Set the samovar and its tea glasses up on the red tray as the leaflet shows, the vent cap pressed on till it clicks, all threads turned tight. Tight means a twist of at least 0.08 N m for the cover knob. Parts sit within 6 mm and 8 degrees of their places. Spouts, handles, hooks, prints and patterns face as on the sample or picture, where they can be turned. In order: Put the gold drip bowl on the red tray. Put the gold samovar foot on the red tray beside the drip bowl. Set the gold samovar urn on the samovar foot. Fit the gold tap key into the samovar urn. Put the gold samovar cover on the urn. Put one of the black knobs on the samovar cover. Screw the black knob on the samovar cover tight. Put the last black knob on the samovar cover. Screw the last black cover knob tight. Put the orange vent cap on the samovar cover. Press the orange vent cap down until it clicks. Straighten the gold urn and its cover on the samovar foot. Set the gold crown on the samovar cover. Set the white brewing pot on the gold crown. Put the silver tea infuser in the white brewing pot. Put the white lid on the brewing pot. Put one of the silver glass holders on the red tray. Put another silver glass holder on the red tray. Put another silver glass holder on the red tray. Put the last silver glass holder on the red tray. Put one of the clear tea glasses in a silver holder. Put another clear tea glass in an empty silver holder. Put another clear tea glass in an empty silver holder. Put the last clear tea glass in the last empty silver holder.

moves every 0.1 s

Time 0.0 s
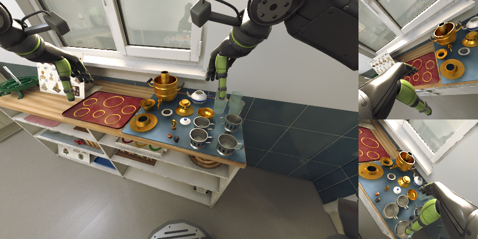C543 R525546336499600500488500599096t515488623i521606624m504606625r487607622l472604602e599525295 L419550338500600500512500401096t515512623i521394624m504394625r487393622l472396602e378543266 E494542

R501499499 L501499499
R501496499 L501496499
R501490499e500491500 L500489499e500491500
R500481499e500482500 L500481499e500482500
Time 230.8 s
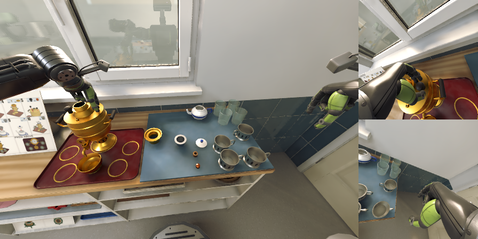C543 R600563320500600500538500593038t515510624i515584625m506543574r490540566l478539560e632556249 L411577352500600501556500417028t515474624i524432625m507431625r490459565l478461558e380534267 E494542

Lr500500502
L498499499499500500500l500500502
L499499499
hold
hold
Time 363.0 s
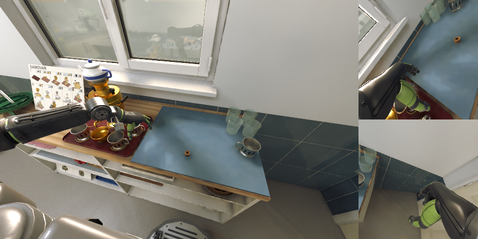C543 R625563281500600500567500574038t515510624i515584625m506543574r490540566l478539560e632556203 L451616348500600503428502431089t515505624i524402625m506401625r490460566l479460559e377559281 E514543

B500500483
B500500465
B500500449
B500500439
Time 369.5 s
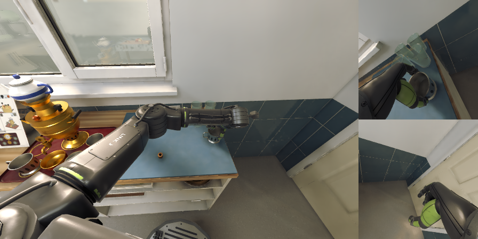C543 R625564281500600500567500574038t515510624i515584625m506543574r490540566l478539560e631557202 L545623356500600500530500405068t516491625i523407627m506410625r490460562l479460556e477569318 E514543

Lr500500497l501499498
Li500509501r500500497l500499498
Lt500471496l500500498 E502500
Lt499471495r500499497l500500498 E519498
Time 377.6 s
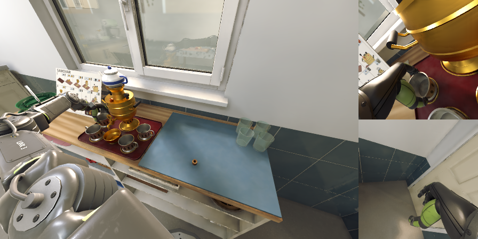C541 R636565228500600500591500542038t515510624i515584625m506543574r490540566l478539560e612558152 L377626398500600503480503402067t515491624i524407627m506411625r490457556l478458551e390564303 E537540

Lt499478498i500506501m500517498
Lt501493500i500502500m500506500
L501498500t501501500i500499500m500499500
Lt501503500m500497500
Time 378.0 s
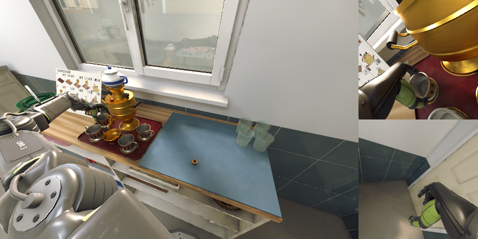C541 R636565228500600500591500542038t515510624i515584625m506543574r490540566l478539560e612558152 L377626398500600503480503402070t515493624i524406627m506410626r490457556l478458551e390564303 E537540

L501496500t501504500i500498500m500495500
L502487500t500515500i499493499m500490500r500502503l500501501
L502475500t500516499i500490498m500493500r500501503l501502505
L502459500t500509499i500492498r500502506l500501504
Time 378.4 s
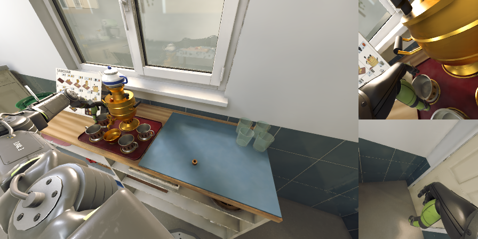C541 R636565228500600500591500542038t515510624i515584625m506543574r490540566l478539560e612558152 L378620398500600503480503402093t515507624i524399626m506400626r490458558l478460553e389563302 E537540

L502446498t500499500i500497499r500501504l500501503
L504437496500501500500i500501500l500500502
L507435492500502500500i500505500r500500502
L512437485501503500500i500504500r500500502l500500502
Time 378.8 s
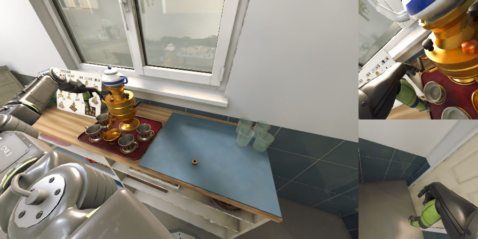C541 R636565228500600500591500542038t515510624i515584625m506543574r490540566l478539560e612558152 L379595396500600504478504402092t515506624i524399625m506400626r490459563l478460557e388561300 E537540

L517441478501505500500r500500502
L524451467500506500500r500500502l500500502e493504484
L531463458500508499500e491511477
L534478451501509499500r500501501l501500501
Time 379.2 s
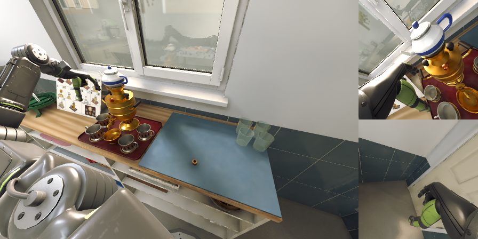C541 R636565228500600500591500542038t515510624i515584625m506543574r490540566l478539560e612558152 L388574382500600505470505405091t515506624i524401625m506400626r490459565l478460559e385563293 E537540

L537491447501509499500
L541501447500509499500r500500501l501501501
L544507449500509498500e494518462
L548510453500509498500e498520470
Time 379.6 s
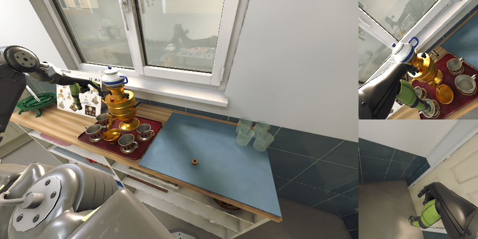C541 R636565228500600500591500542038t515510624i515584625m506543574r490540566l478539560e612558153 L404573361501600507459507409091t515506624i524401625m506400626r490460566l479461560e381569276 E537540

L553511458500509498500e500518476
L558512465500509498500e500512482
L561512472500509498500e500507491
L565512480500510498500e501502506
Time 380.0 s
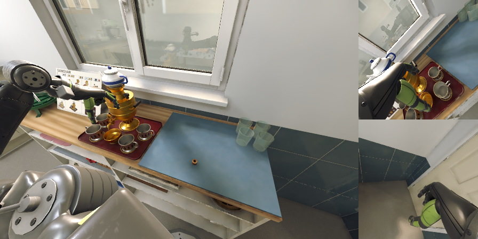C540 R636565228500600500591500542038t515510624i515584625m506543574r490540566l478539560e612558153 L427578345502600509449509415091t515506624i524401625m506400626r490460566l479461560e381575269 E537540

L567511488500510498500e500497517
L568511495500509498500e502491530
L567511499500509498500
L567511502500509498500
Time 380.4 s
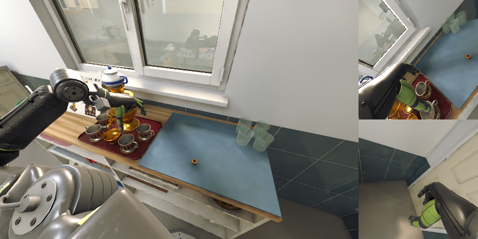C541 R636565228500600500591500542038t515510624i515584625m506543574r490540566l478539560e612558153 L455582342505599509438511422091t515506624i524401625m506400626r490460566l479461560e382570281 E537540

L567511503500508498500
L568511504501508498500
L567511504501509498500
L566510504501509498500
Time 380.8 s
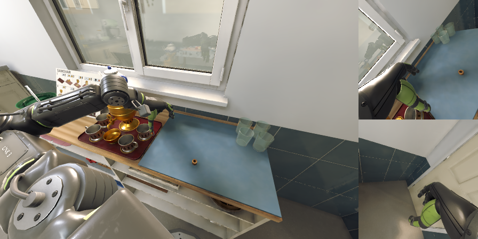C541 R636565228500600500591500542038t515510624i515584625m506543574r490540566l478539560e611558153 L484587344508599510429512431091t515506624i524401625m506400626r490460566l479461560e390560305 E537540

L566510504501509498500
L567511504501508498500
L566511504501508498500e555487546
L566511504501508498500e558488540
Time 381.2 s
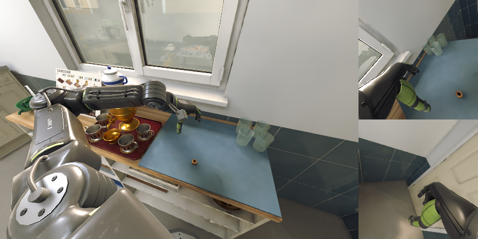C541 R636565228500600500591500542038t515510624i515584625m506543574r490540566l478539560e611558152 L512591346511599510421515440091t515506624i524401625m506400626r490460566l479461560e411554327 E537540

L565510505501508498500e557490533
L565510505500508498500
L565510504501509499500
L566510504501509498500
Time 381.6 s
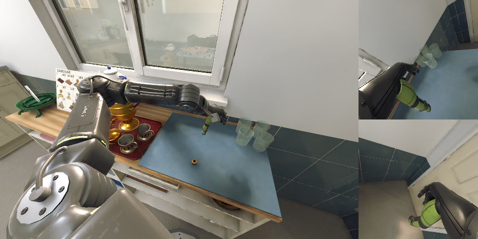C541 R636565228500600500591500542038t515510624i515584625m506543574r490540566l478539560e611558152 L540596348514599509415516451091t515506624i524401625m506400626r490460566l479461560e436551340 E537540

L566510505501508498500
L565510505501508498500
L564510505501508498500e559503501
L564510505501507498500
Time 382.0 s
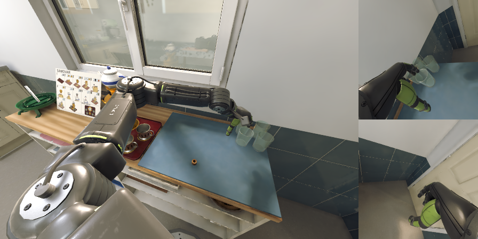C541 R636565228500600500591500542038t515510624i515584625m506543574r490540566l478539560e611558152 L568600350516598507409518462091t515506624i524401625m506400626r490460566l479461560e462553343 E537540

L564508506501506498500
L563509505501505498500
L560509505501504498500
L549512505
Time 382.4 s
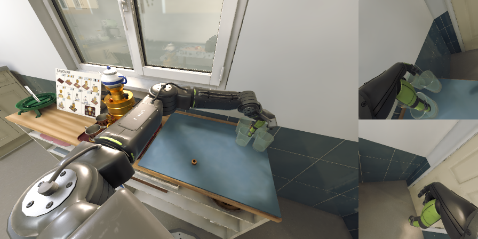C541 R636565228500600500591500542038t515510624i515584625m506543574r490540566l478539560e611558152 L595605351518598506407519469091t515506624i524401625m506400626r490460566l479461560e488557338 E537540

L535513504
L517508503
L504502503
hold
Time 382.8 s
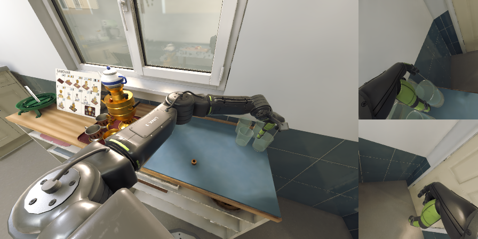C541 R635565228500600500591500542038t515510624i515584625m506543574r490540566l478539560e610558153 L605609353519598506407520470091t515506624i524401625m506400626r490460566l479461560e498561333 E537540

hold
hold
hold
L498499500
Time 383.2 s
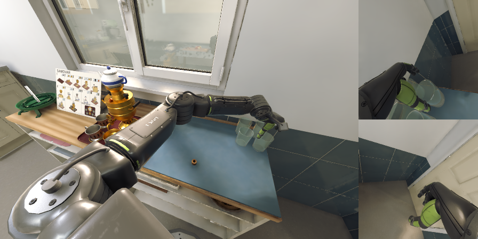C541 R635565228500600500591500542038t515510624i515584625m506543574r490540566l478539560e611558153 L605609353519598507407520470091t515506624i524401625m506400626r490460566l479461560e498561333 E537540

L496499500
hold
hold
L499498500
hold
